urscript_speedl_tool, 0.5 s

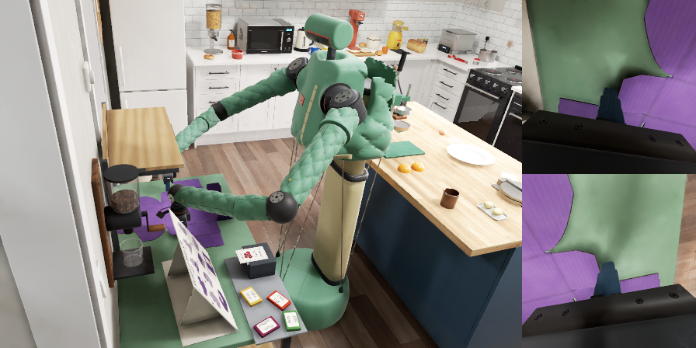R -407 1177 1789, -2 100 6, -32 -7 95, 0. L -280 1175 1423, 2 100 -6, -32 6 94, 0. Base. Camera 1194, 3 51 86, 100 -6 0

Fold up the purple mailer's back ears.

speedl(in_tool([0.000, -0.034, -0.046, 0.09, -0.01, 0.00]), a=5) # right
rq_move(255) # right
speedl(in_tool([0.000, 0.032, -0.046, -0.09, 0.00, 0.00]), a=5) # left
rq_move(254) # left
set_base([0.000, 0.000, 0.000])
